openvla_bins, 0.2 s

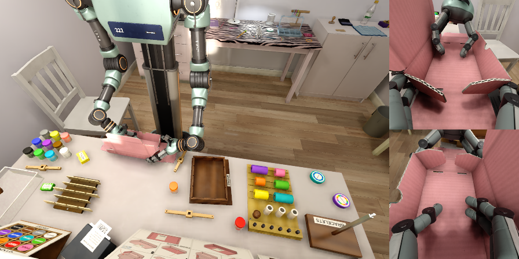R -301 88 987, 69 63 36, -17 62 -76, 39, tips 0 -29 145, 12 28 147, -12 27 146. L -207 98 980, -90 14 42, 19 -73 66, 126, tips 0 78 142, 12 -75 143, -12 -68 148. Base. Camera 817, 1 -67 -74

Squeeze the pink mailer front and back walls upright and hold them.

128 128 128 128 128 128 85 128 128 128 128 128 128 128 128 128 129 128 127 128 128 128 221 128 122 130 128 136 131 128 136 126 128 128 128
